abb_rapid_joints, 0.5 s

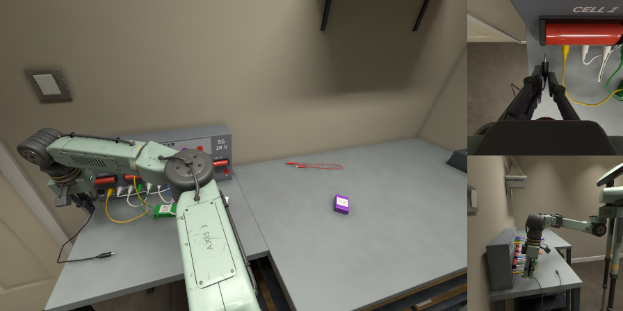R joints -27 103 -91 71 92 -89 67, 550 577 56, 18 10 -98, 51 -86 0, 10. Torso joints 566. Base. Camera 242 24 518, 82 23 -53, 27 -96 0
MoveAbsJ [-27.1,103.3,-91.0,70.7,91.7,-88.9,67.1], vmax, fine, tool0;
g_MoveTo 10.1;
Set_torso [566.4];
Set_base [0.0,0.0,0.0];

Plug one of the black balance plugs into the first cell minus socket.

MoveAbsJ [-29.5,102.2,-91.0,62.9,90.8,-88.8,60.2], vmax, fine, tool0;
g_MoveTo 0.5;
